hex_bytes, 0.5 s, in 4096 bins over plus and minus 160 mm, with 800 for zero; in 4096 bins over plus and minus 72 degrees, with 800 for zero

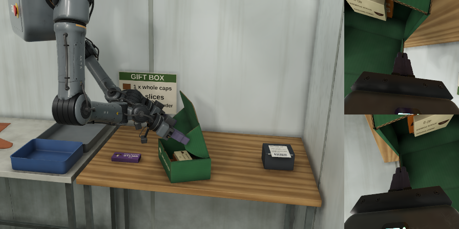R 53 595 1447, 82 55 12, -12 -3 99, 2. L 6 595 1651, 79 55 26, -33 3 94, 2. Base. Camera 766, 0 32 95, 100 -1 0

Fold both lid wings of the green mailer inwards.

A1A7BC8237BA5D5807FCFA2384C8208395E17FEFF8800800800
